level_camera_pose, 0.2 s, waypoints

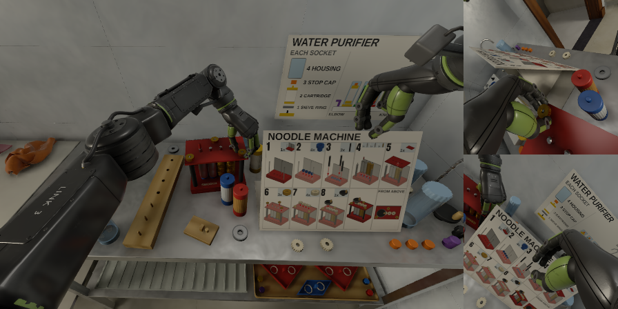R 264 225 313, 0 100 0, -15 0 99, 12, tips 15 33 124, 24 60 126, 7 61 125, -10 40 66, -22 39 59. L 31 415 455, 1 100 0, -87 1 50, 17, tips 16 -31 124, 24 -65 126, 6 -63 125, -10 -43 56, -22 -42 51. Base. Head 1 43. Camera 1403, 0 69 73, 100 0 0
R566556328500600500485500599012t500500500i500500500m500500500r500500500l500500500 L508604364501600500413501550017t500500500i500500500m500500500r500500500l500500500 B500500500 E500500

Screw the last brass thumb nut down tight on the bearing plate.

R566556328500600500485500599013m500500501r500500501l501499500 L508604364501600500415501553003t497489497i499507498m500504499l501501501
